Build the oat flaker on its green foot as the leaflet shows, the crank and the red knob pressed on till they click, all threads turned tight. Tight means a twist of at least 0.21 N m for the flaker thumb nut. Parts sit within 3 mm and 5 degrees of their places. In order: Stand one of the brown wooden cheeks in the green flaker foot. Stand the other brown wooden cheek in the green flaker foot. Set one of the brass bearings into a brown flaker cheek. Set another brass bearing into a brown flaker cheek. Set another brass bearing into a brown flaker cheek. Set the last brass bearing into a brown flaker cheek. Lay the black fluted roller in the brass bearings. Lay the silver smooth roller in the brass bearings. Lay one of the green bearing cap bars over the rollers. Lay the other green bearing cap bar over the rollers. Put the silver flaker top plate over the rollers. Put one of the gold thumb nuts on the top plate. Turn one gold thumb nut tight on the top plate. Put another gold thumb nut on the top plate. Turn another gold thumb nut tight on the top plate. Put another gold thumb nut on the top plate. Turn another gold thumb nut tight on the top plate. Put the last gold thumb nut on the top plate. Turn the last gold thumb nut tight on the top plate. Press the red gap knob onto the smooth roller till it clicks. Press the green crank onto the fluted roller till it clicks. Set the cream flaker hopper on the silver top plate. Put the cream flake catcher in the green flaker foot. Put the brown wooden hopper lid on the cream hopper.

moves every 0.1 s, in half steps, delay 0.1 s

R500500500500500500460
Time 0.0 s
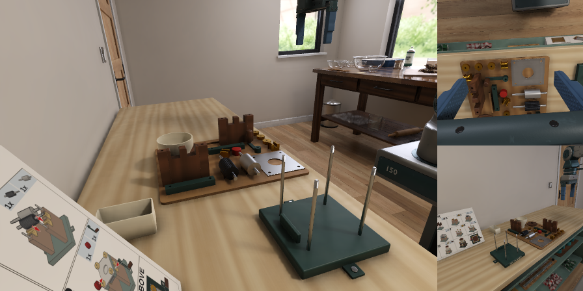C523 R563502435501600500531500405110e651448425

R493508504500500500460
R480522510500500500460
R461538517500500500466
R446554526e450520549
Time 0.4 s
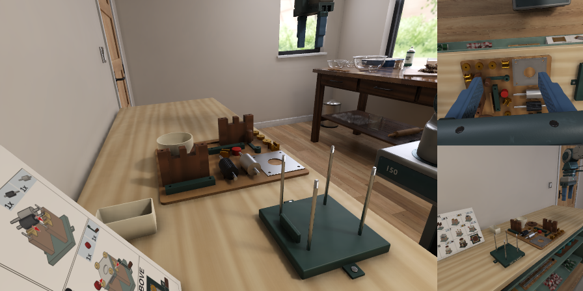C523 R559506437501600500531500405040e647448426

R434568533
R425580538498502501500
R420584537
R418584535
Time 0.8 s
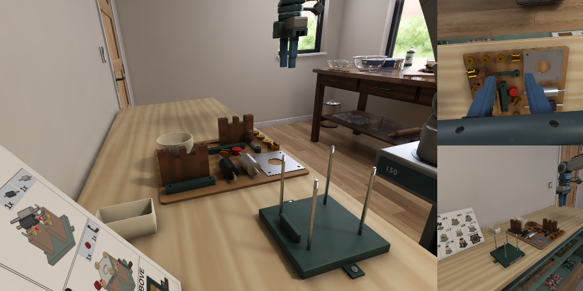C523 R544522444501600500530499405036e632457442

R418582538
R419582540501502502500
R421582539
R426578536499502503500
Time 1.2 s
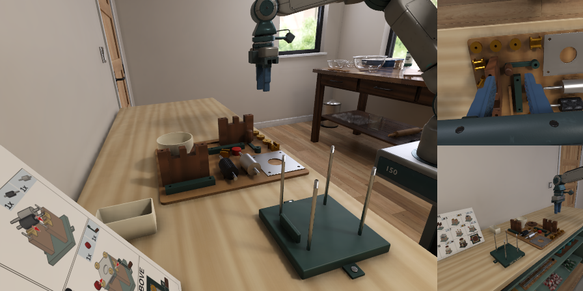C523 R527539452501600500529500404036e615471453

R437564531
R456546524
R473526514
R488510507
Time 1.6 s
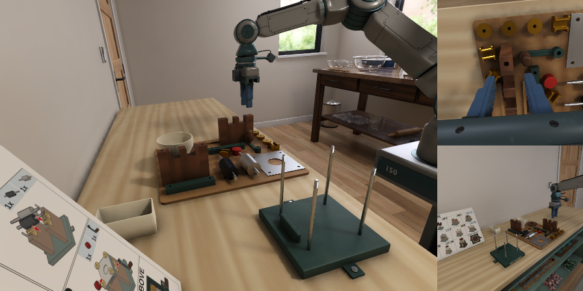C523 R517550456500600500529499404036e605480457

hold
hold
hold
hold
R484508493
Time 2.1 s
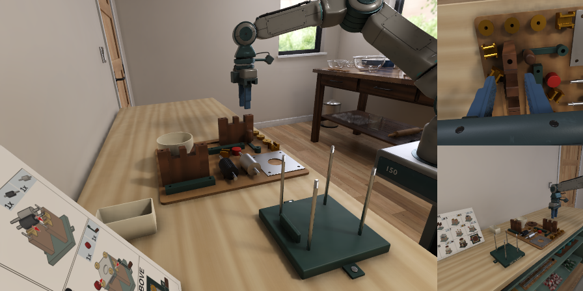C523 R516550457500600500529500404036e605481457

R468520489
R457538486
R462548488
R476552491
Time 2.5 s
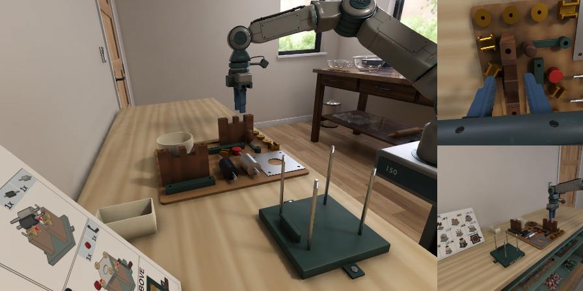C523 R510556455500600500529500404036e597487456

R491550496
R500542500
R502530499e496504500
R500516500
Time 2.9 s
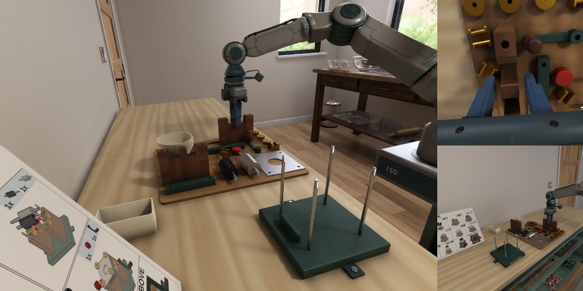C523 R508565454500600500529500404036e595490457

hold
hold
hold
R502498499500500500474
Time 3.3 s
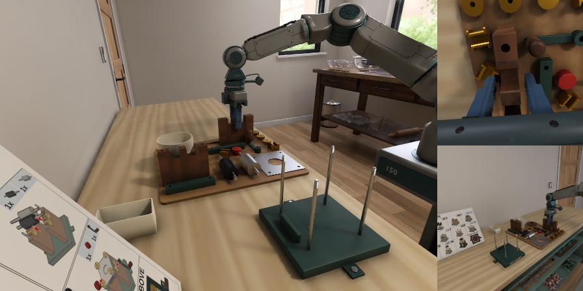C523 R508567454500600500529500404036e595490457

hold
R500500500
hold
R500496500
R500478500
R500452500
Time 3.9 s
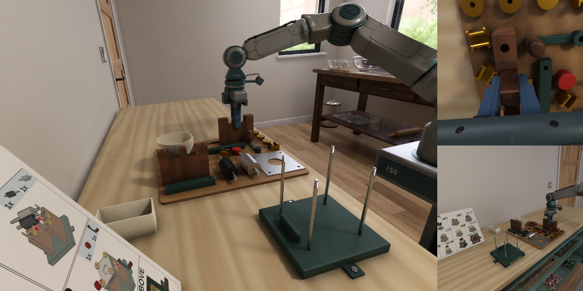C523 R508566454500600500529500404020e595489457

R501420497
R502398492
R510388470
R521394445
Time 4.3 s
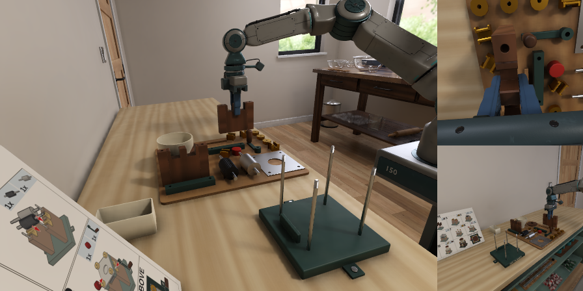C523 R508549453500600500529500404020e598483453

R533418415e531438458
R541448394
R544470380
R548482378
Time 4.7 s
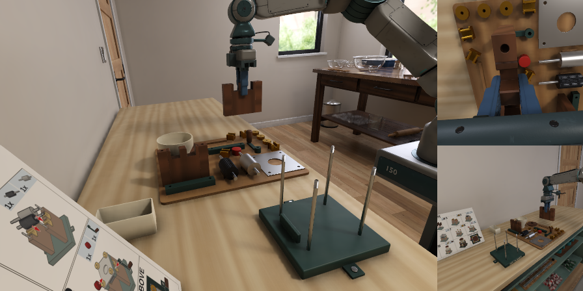C523 R516534434499600500529500404020e605470444

R548488378500502500500
R548488378
R547488376e520462448
R547488376e516466446
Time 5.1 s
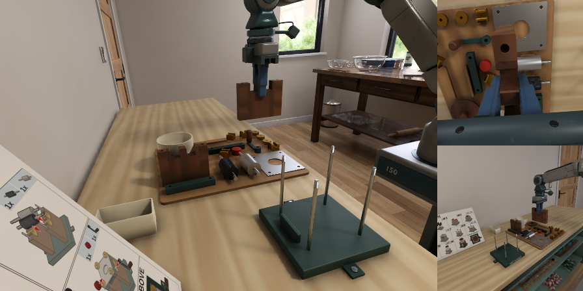C523 R526531408499600501528501404020e610462435

R547488376e513472448
R548486378e509476450
R546486379e507480449
R546488379e502484450
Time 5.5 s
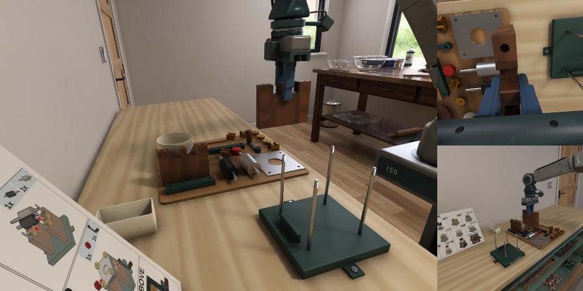C523 R536529382499600500528501404020e613456424

R545488382e497490453
R542488391e495492456
R532490418
R521494445
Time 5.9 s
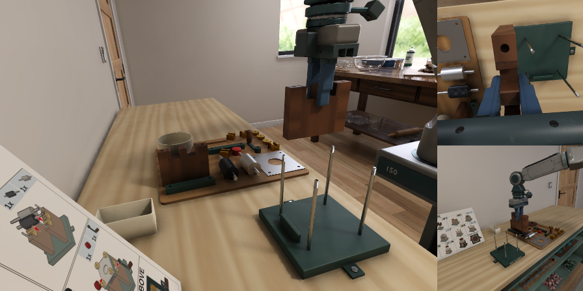C523 R545527358499600500528501404020e612454415

R511496475
R504498491
hold
hold
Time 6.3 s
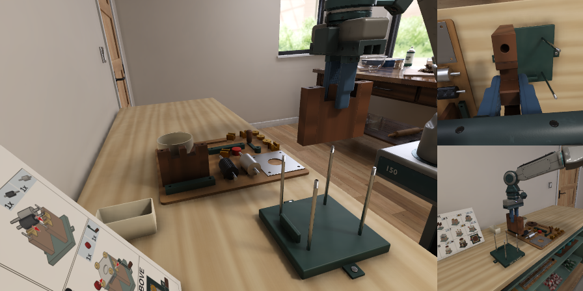C523 R547526353499600500528500404020e611454413

hold
hold
R479502496
R460506492
R448512487
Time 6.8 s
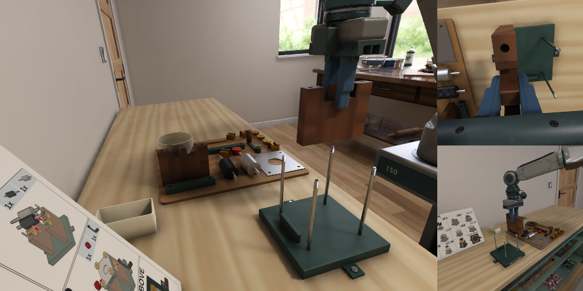C523 R545526353499600500528500404020e607457413

R452514487
R472514492
R491516496
R501516502
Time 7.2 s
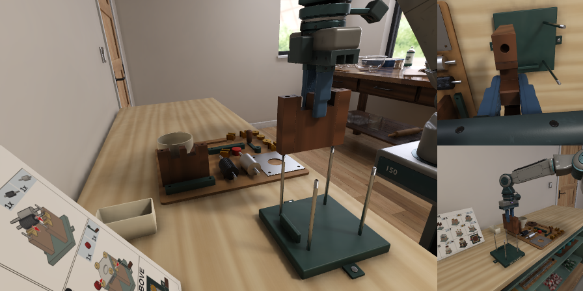C523 R536529350499600500528500404020e599461412

R501514502
R500510500
hold
hold
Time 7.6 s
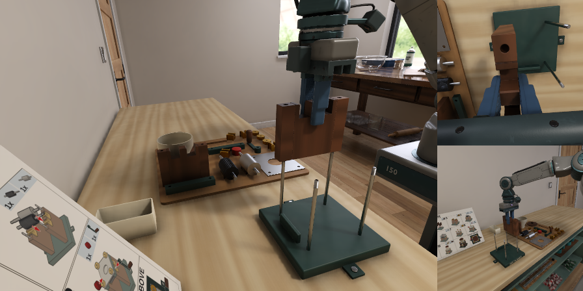C523 R537532351499600500528500404020e599461413

hold
R500502500
R500506500
R499508503
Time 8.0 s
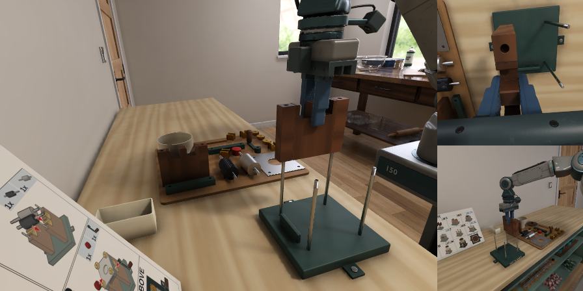C523 R537533350499600500528500404020e599461413

R499506503
R501504502
R502504499
R503504498502498499500
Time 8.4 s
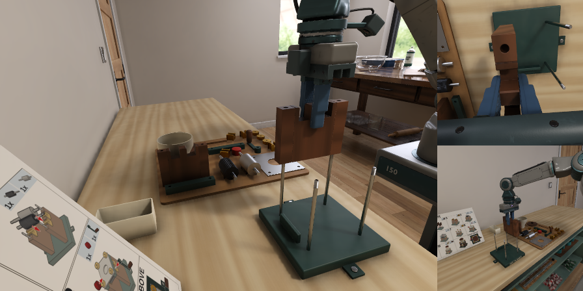C523 R537534351499600500528500404020e599461413

R501502497
R499498498500500500500
R497500499
R497500499
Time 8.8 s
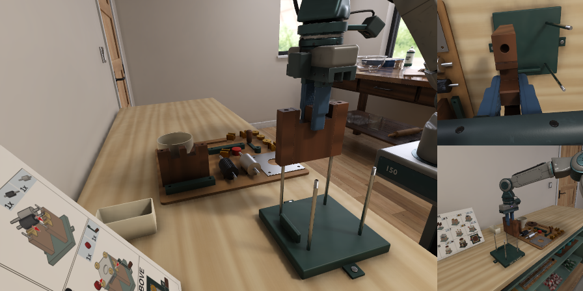C523 R537534350499600501528501404020e598462413

R498500501
R498500501
R500502500
R500502500
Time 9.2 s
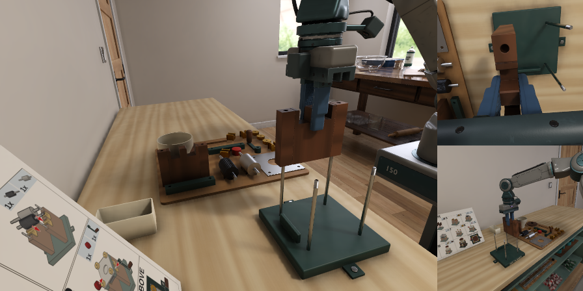C523 R537534350500600500528501404020e598462413

hold
hold
R500520500
R500544500
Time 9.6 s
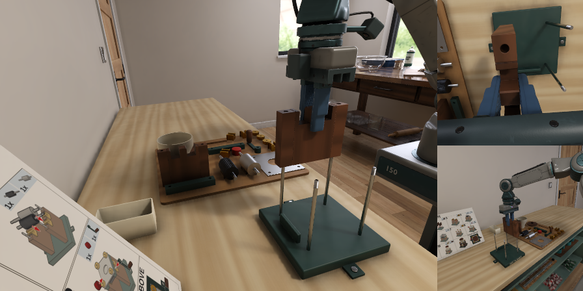C523 R537536350499600501528501404020e598462413

R500564500
R501570502e483512499
R501574502
R500572500
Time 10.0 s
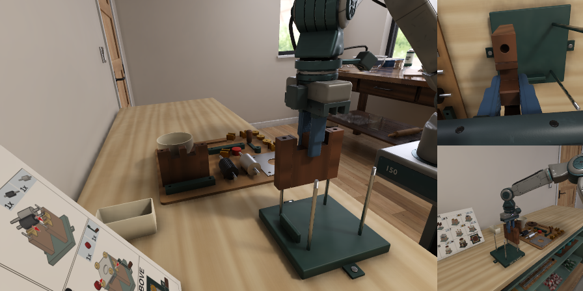C523 R537551351499600501528501404020e594465413

R500564500
R500554500
R500540500
R500526500
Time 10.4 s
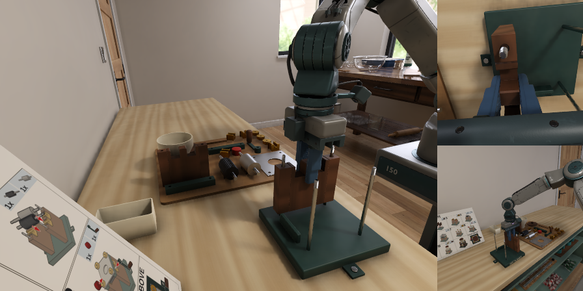C523 R537563351499600501528501404020e589469413

R500510500
hold
R500502500
hold
R500502500500500500514
hold
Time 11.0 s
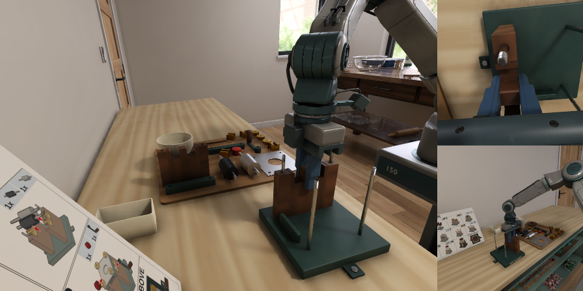C523 R537564351499600501528501404020e588470413

hold
hold
R500496500
R500478500
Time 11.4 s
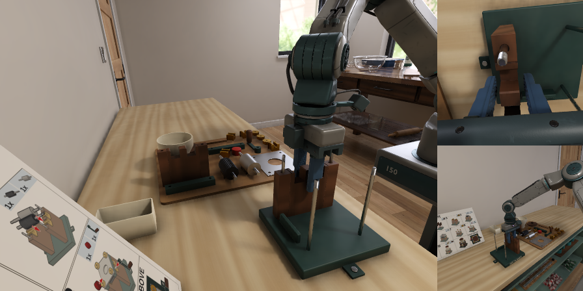C523 R537564351499600501528501404034e588470413

R500456500
R500432500
R494420506
R471428525499500505500e527480507
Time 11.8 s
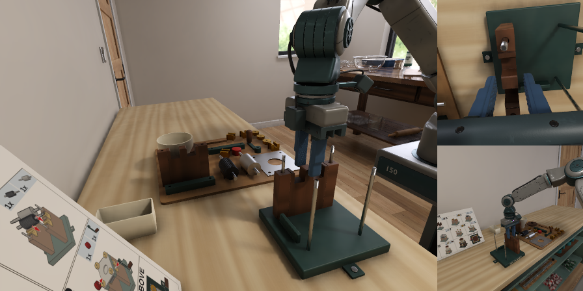C523 R536551351499600500528501404034e593466414

R440446548497500511500
R412472567496500516500
R398492578494498518500
R394502583494498520500
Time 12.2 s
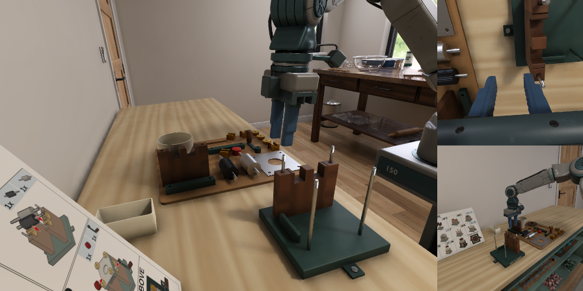C523 R520544363489599497529501404034e593467420

R395504585494500520500
R394508583495500519500
R394514583495500519500e472540531
R400524579496500516500e467544527
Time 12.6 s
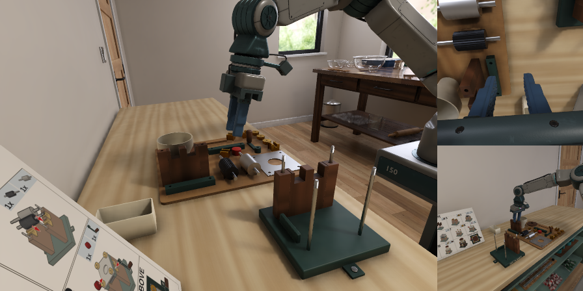C523 R497546381476597493529500404034e588475428

R411530570497500514500e466548525
R433530552498498508500
R455524534499500505500
R479512515500500504500
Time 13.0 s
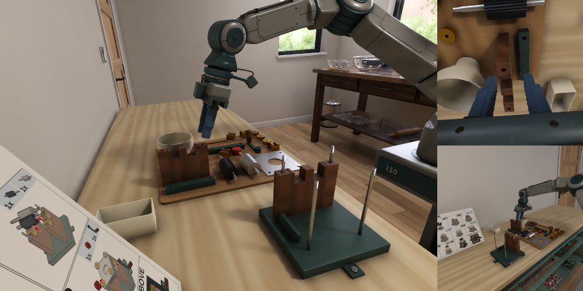C523 R483551392470595491530500405034e582484432

hold
hold
hold
hold
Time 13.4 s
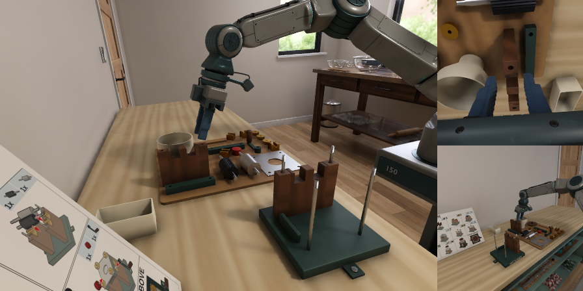C523 R482552393469595491530501405034e581484432

hold
R484506493500500500496
R465514488500502500500
R450528483
R450538483
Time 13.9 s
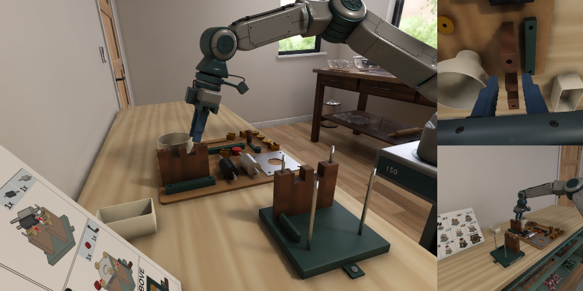C523 R476555391469595491529501404030e576490428

R462544488
R474544492e475544497
R485536498e483536503
R490528499
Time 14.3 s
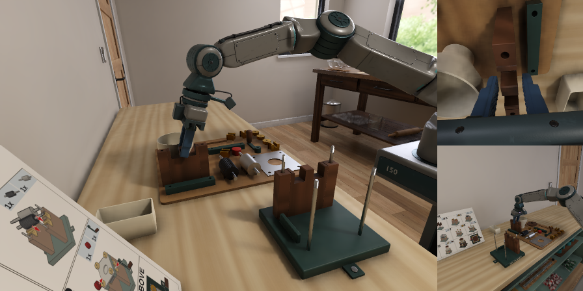C523 R469563389469595492529501404030e570499426

R496514498
R499504498
hold
hold
R500500500500500500480
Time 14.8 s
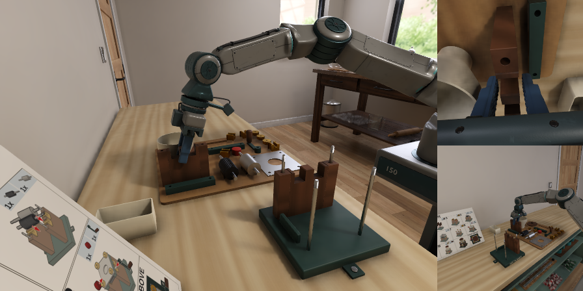C523 R469565389469595492529501404030e569500426

hold
hold
hold
R502496499
R503478498
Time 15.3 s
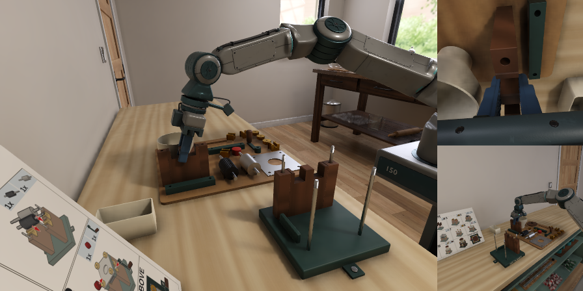C523 R469565388469595492529501404020e569500426

R509458492
R537442476
R565438453
R586434441
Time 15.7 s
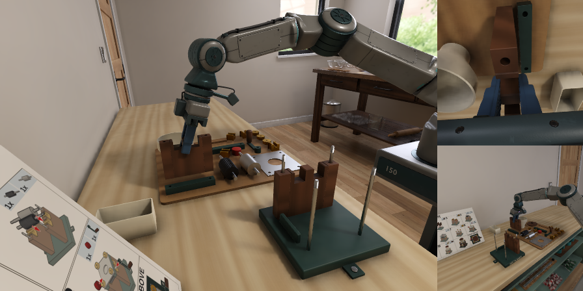C523 R476555384468594492529501404020e574491426

R593438437
R593440434
R595440433
R596438435
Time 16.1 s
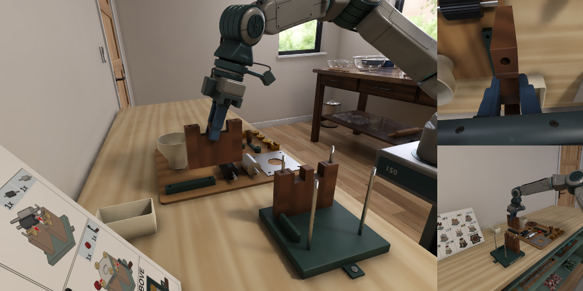C523 R496543370468594492529501404020e587475425

R596438435
R595440433e564440471
R595440433e565444468
R595442433e564448466
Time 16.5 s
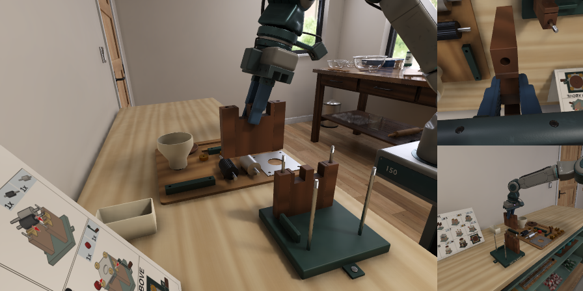C523 R516530357468594492529501404020e600462420

R597448432
R599462428
R601476427499502498500
R599494431
